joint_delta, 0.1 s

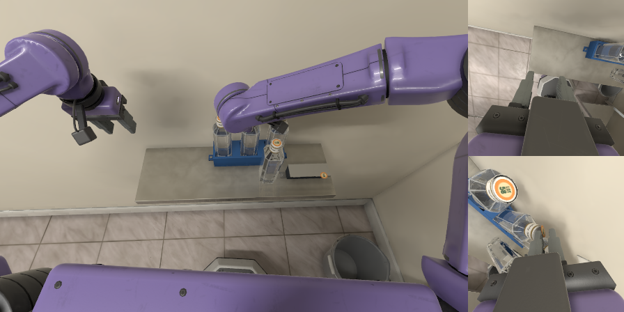R joints 123 11 58 107 -83 -84 48, 541 -26 256, 66 -18 -73, 71 -19 68, 13. L joints 103 78 92 127 -51 -114 91, 433 294 302, 21 2 -98, 8 -100 0, 44. Torso joints 783. Base. Head 3 59. Camera 118 4 704, 52 3 -85, 5 -100 0

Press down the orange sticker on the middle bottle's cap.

R472534536446610520371500 L500499500499500500500500 B500500500 E500500
